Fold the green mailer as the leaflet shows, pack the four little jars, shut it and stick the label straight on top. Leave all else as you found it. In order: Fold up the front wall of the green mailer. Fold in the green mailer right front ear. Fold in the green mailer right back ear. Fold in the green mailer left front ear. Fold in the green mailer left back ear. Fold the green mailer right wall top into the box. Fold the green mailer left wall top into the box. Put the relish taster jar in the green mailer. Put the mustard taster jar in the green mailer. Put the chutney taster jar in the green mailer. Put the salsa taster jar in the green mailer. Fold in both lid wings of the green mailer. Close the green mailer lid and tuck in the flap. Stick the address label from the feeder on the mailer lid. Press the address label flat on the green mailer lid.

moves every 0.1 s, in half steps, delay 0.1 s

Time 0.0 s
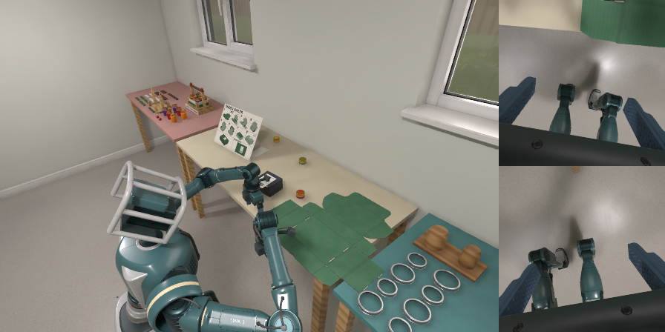C533 R500714417501600501544500410110e508693350 L487717492500600500545500411110e432694530

hold
R500496500 L500496500
R500488500e500488500 L500488500e500488500
R500474500e500474500 L500474500e500474500
R500462500e500462500 L500462500e500462500
R500452500e500456500 L500454500e503454499
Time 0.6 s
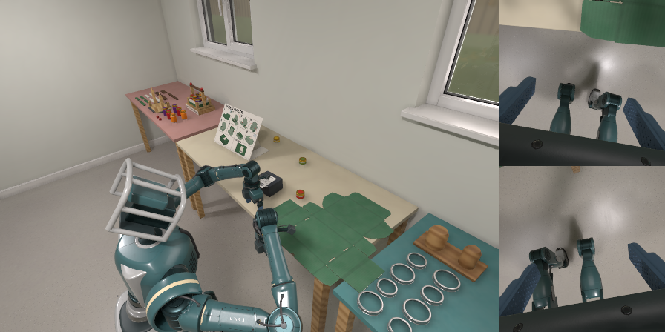C533 R501710417501600500544500410110e508690350 L487713492500600500545500411110e432692530

R500448500e501452503 L500448500e503452499
R500448500e499452502 L500448500e502452501
R500450500e500452500 L500450500e500452500
R500454500e500454500 L500454500e500454500
R500460500e500458500 L500460500e500458500
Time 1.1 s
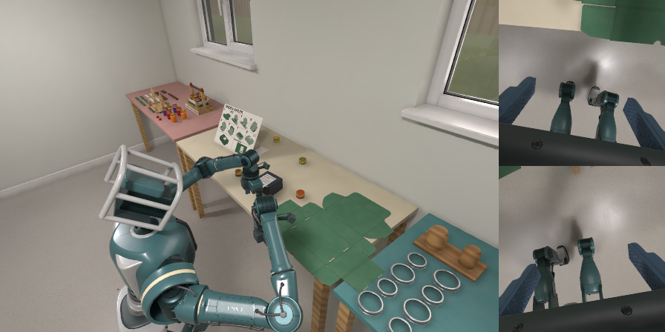C533 R500697417501600501544500410110e508678351 L487700492500600500545500411110e432679530

R500462500e500458500 L500460500e500458500
R500456500e500456500 L500456500e500456500
R500454500e500454500 L500454500e500454500
R500454500e500454500 L500456500e500454500
R500454500e500454500 L500454500e500454500
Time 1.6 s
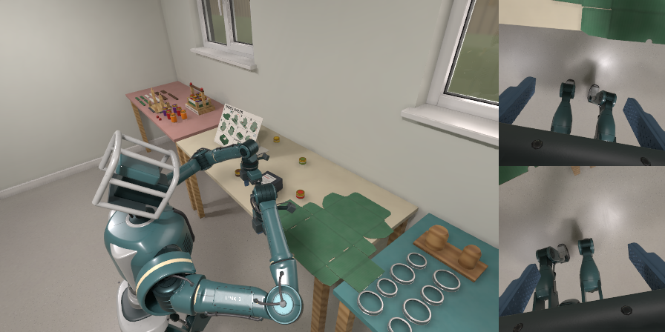C533 R500686417501600501544500410110e508666350 L487688492500600500545500411110e432668530

R500454500e500454500 L500454500e500454500
R500454500e500454500 L500454500e500454500
R500460500e501456498 L500460500e500456500
R500470500e499462496 L500468500e497464503
R500482500e499474497 L500482500e499474502
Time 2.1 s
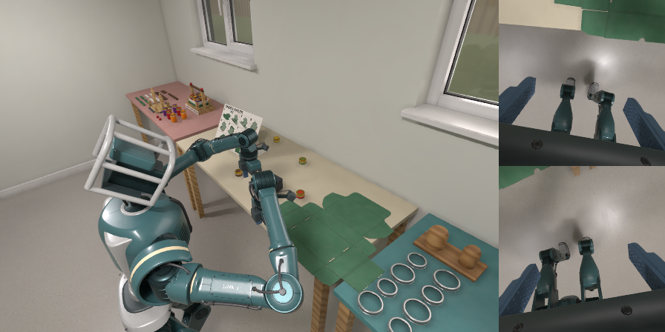C533 R500674417501600501544500410110e508654350 L487677492500600500545500411110e432656530

Re500492500 Le500490500
hold
hold
hold
hold
B501499501
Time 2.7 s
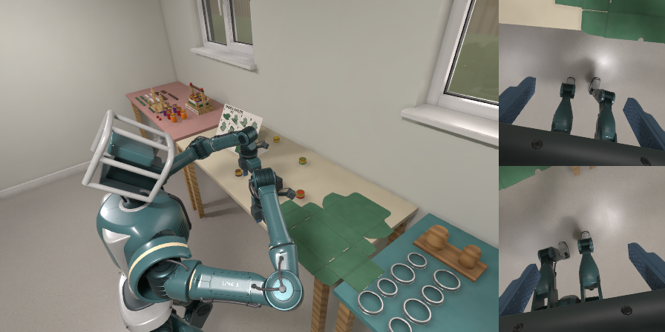C533 R500673417501600501544500410110e508652350 L487676492500600500545500411110e432653530

B506495504
B514488509
B523480514
B529474518
B534469521
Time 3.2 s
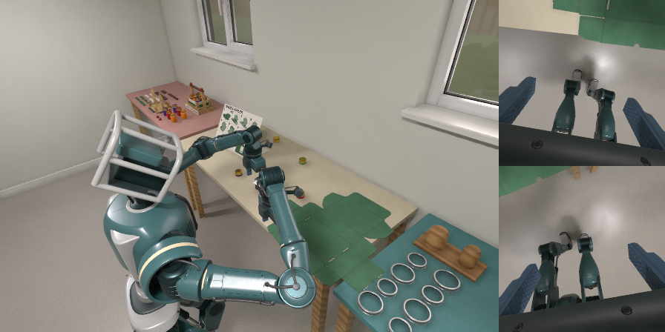C533 R509673418501600500547500412110e516652351 L493675493500600500547500412110e435653529

B537467523
B539467524
B537468524
B533471521
B528475518
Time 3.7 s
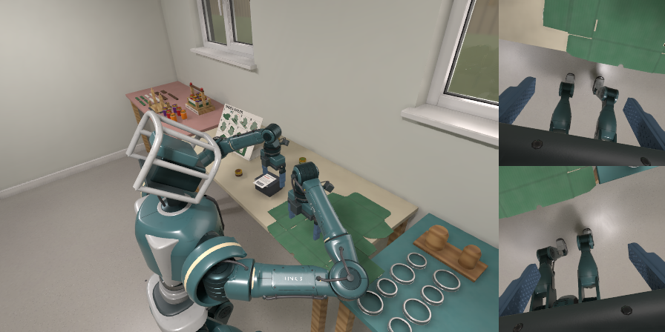C533 R533673422501600500554500416110e545652355 L511676494500600500555500416110e450653526

B522481513
B514488509
hold
hold
hold
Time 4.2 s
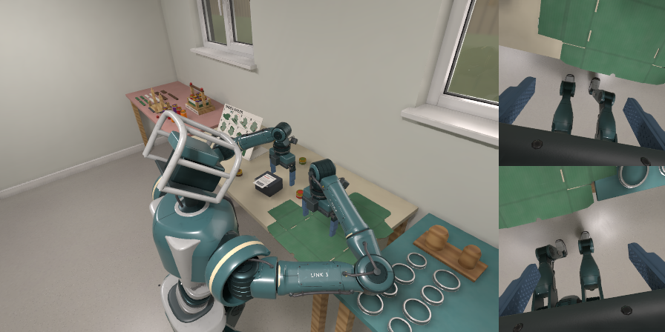C533 R543673424500600501557500418110e561652358 L519676496500600500558500418110e458653525

hold
hold
hold
hold
hold
L502502501
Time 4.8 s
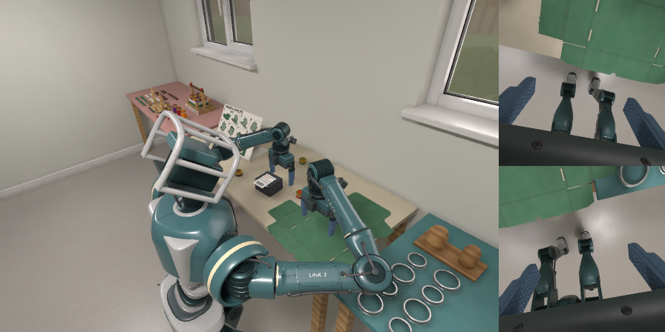C533 R543673423501600501557500418110e560652358 L518675496500600500558500418110e458653525

L508504500501502496500
L516506501500502494500
L523510499501502490500
L532514499500504487500
L539516502501506484500e500502500
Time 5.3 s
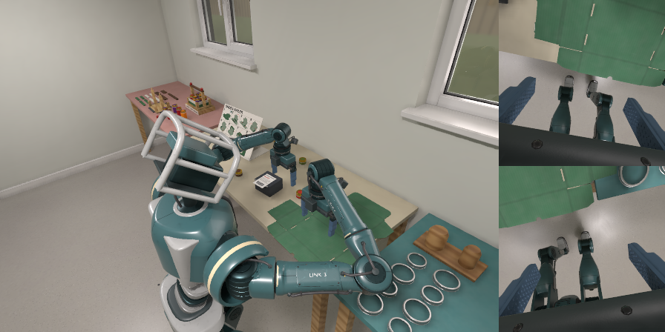C533 R543673423501600501557500418110e560652358 L521677496504600501557498418110e458653524

L549516505502508480500e502504501
L556518507505510477500e500504500
L563520507506512473500e502508501
L568518509510514469500
L574516511512518468500
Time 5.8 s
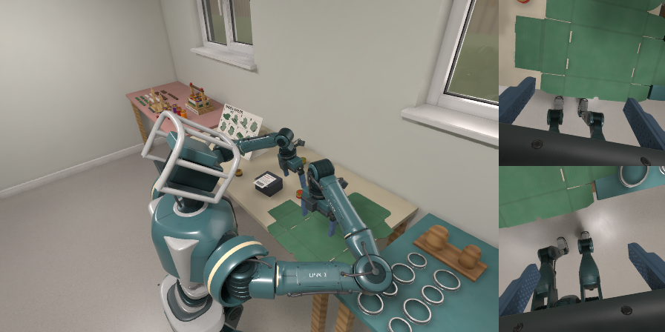C533 R543673423501600501557500418110e560652358 L536682497525597503547490412110e459656524

L579514510515520465500e503514497
L582510511518522462500e500510500
L582506511521526458500e500510500
L584502512526530458500e501520498
L584492505531534455500e503514497
